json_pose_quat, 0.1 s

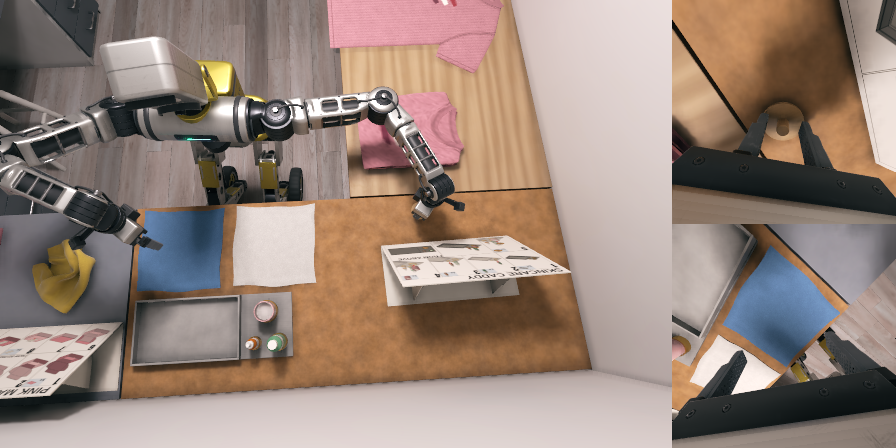R 380 -120 223, 0 0 -100, -57 -82 0, 110. L 239 670 26, 0 0 -100, 84 -55 0, 44. Base. Camera 577 383 1123, -25 1 -97, -2 100 1
{"right": {"position": [0.380, -0.120, 0.223], "rotation": [0.002, -0.954, 0.300, -0.001], "gripper": 0.110}, "left": {"position": [0.239, 0.670, 0.026], "rotation": [0.000, 0.880, 0.476, -0.001], "gripper": 0.044}, "base": [0.000, 0.000, 0.000]}

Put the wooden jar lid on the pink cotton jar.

{"right": {"position": [0.380, -0.120, 0.222]}, "left": {"gripper": 0.007}}
